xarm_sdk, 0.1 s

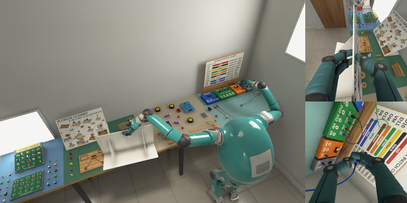R 559 -431 1049, 88 8 -47, 36 54 76, 0, tips 0 -7 145, 12 -4 141, -12 11 146. L 287 850 1216, 15 77 -62, 98 -18 2, 0, tips 0 5 145, 12 -11 145, -12 -7 145. Base. Camera -685 892 2305, 72 -21 -66, -35 -93 -8
right.set_servo_cartesian([558.6, -430.8, 1048.6, 121.7, 26.7, 110.7])
right.set_gripper_position(0)
right.move_thumb(0.0, -7.4, 144.6)
right.move_index(11.5, -3.8, 141.2)
right.move_middle(-11.5, 11.5, 146.4)
left.set_servo_cartesian([287.4, 849.7, 1216.2, 178.5, -52.0, 80.7])
left.set_gripper_position(0)
left.move_thumb(0.0, 5.2, 144.5)
left.move_index(11.5, -10.5, 145.4)
left.move_middle(-11.5, -6.5, 145.2)
base.move(0.0, 0.0, 0.0)

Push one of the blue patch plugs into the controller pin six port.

right.set_servo_cartesian([592.3, -431.2, 1018.9, 142.5, 36.2, 121.5])
right.move_thumb(0.0, 17.0, 130.5)
right.move_index(11.5, -15.7, 133.5)
right.move_middle(-11.5, -22.6, 124.7)
left.set_servo_cartesian([287.3, 849.3, 1217.1, 178.5, -52.0, 80.7])
left.move_thumb(0.0, -20.7, 127.6)
left.move_index(11.5, 11.6, 134.1)
left.move_middle(-11.5, 20.6, 128.1)
base.move(0.0, 0.1, 0.0)
